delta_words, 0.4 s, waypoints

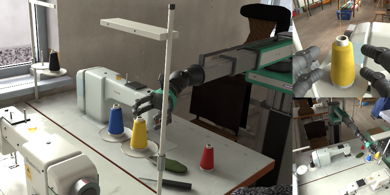R 20 452 969, -46 24 -85, -88 0 48, 55, tips 18 -36 147, 18 35 147, -18 35 147, -18 -35 146. Camera 735, 2 37 93, 100 -4 0

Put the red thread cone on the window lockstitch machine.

R right 107 up 2 away 108 ccw 5 open 1t500500500i500501500m500501500r500499500
